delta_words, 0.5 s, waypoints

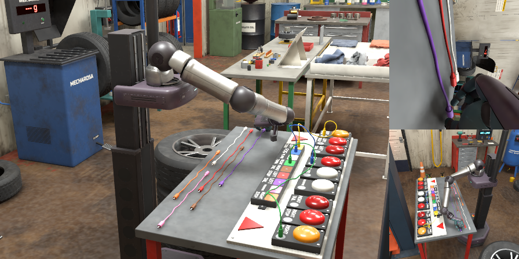R 312 752 2147, 20 64 74, -92 -14 37, 11, tips 12 29 124, 15 66 125, 7 43 75, -10 40 66, -21 39 59. Base. Camera 764, -1 33 94, 100 2 0

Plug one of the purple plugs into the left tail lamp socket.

R left 1 down 8 tipaway 0 close 11t503506500i501492500m500500500r500500499l500500500 B499500500
